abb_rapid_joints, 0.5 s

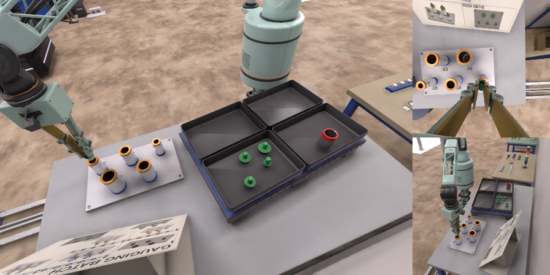R joints 158 69 46 0 66 -58, -955 -399 160, 2 0 -100, -98 18 -2, 15. Torso joints 223. Base. Camera -647 -920 666, 16 62 -77, 94 -32 -7
MoveAbsJ [158.0,69.3,45.9,0.2,65.6,-57.5], vmax, fine, tool0;
g_MoveTo 14.5;
Set_torso [223.1];
Set_base [0.0,0.0,0.0];

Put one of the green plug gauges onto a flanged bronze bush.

MoveAbsJ [158.1,69.5,46.4,-0.1,64.2,-58.5], vmax, fine, tool0;
g_MoveTo 0.0;
Set_base [-0.1,0.0,0.0];
